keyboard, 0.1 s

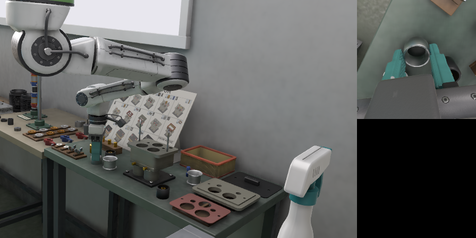R -260 474 1264, 0 100 0, -7 0 100, 39. Base. Camera 1306, 2 24 97, 100 -8 0

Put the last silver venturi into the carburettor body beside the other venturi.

> d1 r8 s1 x7
